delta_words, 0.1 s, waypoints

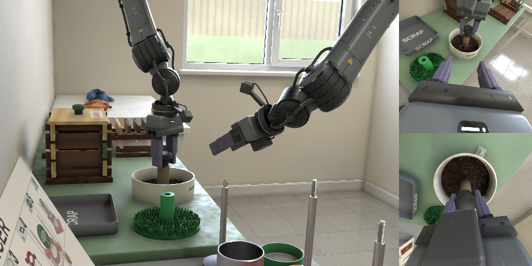R -81 315 1192, 0 100 0, 63 0 78, 42. L 69 239 1059, -63 55 55, 66 0 75, 60. Base. Camera 1231, 1 20 98, 100 -4 0

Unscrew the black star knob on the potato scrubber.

R up 1 cw 1 open 11 L away 1 tipaway 0 B500499500
